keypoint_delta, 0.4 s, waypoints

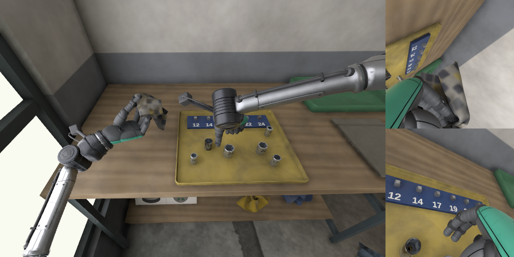R 93 404 377, -3 100 3, 45 -2 89, 47, tips 15 15 124, 24 78 125, 7 78 125, -10 40 66, -21 39 60. L -146 291 409, 51 -74 44, -55 -68 -49, 0, tips 14 -37 125, 19 -51 126, 3 -49 125, -12 -47 122, -28 -49 109. Base. Head -1 39. Camera 489, 0 70 71, 100 0 0

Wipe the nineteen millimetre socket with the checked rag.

R465504516522500493489502495t500499500i500501501m500500500r500500500l501500499 L499501501502499497502499497t503478492i501512496m501505498l500499500 B500500500 E500499
